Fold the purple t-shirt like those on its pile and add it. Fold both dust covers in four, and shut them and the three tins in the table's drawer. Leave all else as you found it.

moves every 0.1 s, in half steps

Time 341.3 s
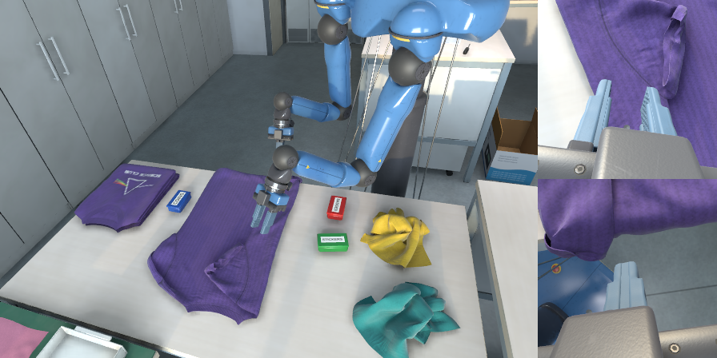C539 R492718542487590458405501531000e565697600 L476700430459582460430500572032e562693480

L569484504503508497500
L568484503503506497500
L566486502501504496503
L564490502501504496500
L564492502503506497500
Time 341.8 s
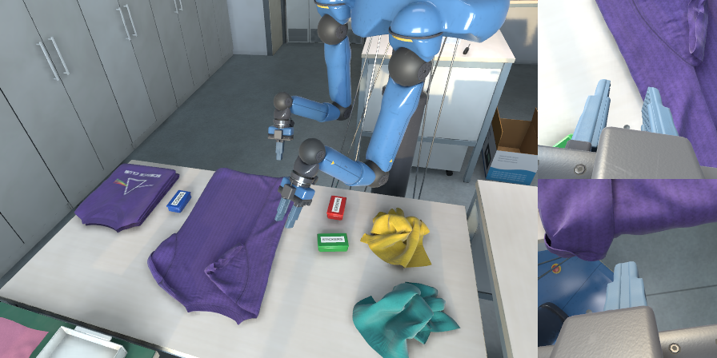C539 R492718542487590458405501531000e565697600 L495697431459584465435500576035e573696483

L560492500503506497500
L558494499501506496500
L555496498501504496500
L550496498501504496500
L546496499501504498500
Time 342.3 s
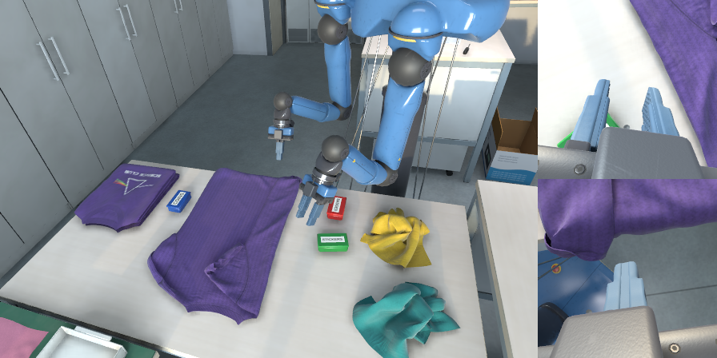C539 R492718542487590458405501531000e565697600 L510695431460586468439500579035e581698485

L544498498503504499500
L539500498
L533500498501502498500
L520500499
hold
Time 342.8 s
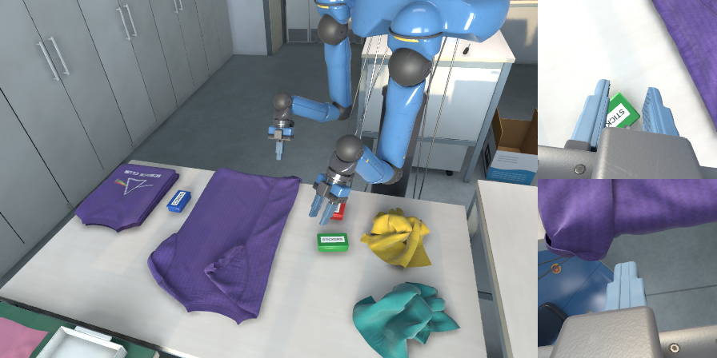C539 R493717542487590458405501531000e565697600 L519695430460586470441500580035e585698488

hold
hold
B500499501
B500496504
B500492509
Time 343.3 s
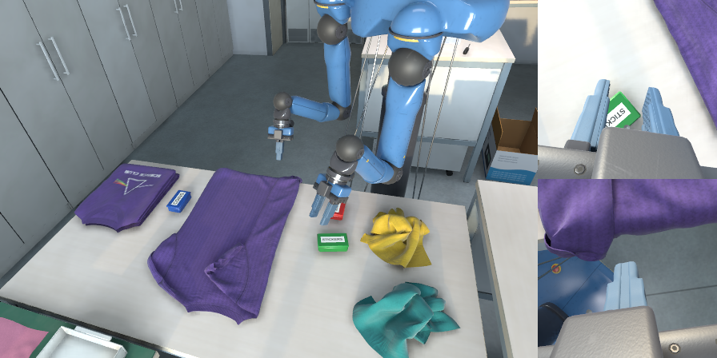C539 R492717542487590458405500530000e564697601 L519695430460587470440500580035e586698488

B500487515
B501483519
B501478523
B501474528
B502471533
